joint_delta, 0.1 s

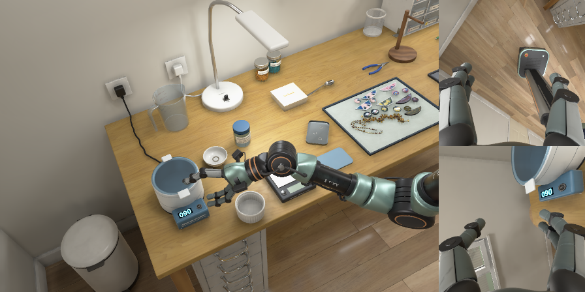R joints 6 11 104 -145 49 -26, 638 -210 192, 84 34 -42, -38 -19 -91, 92, tips 0 -55 146, 12 54 147, -12 55 147. L joints 14 123 138 -57 76 -50, 314 327 403, 0 0 -100, 0 -100 0, 126, tips 0 75 145, 12 -74 147, -12 -74 147. Torso joints 721. Camera 309 270 978, 31 -60 -74, -93 -35 -12

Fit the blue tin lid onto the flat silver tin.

R500499493503494494501t500500500i500500500m500499500 L494488503487502508500 T524
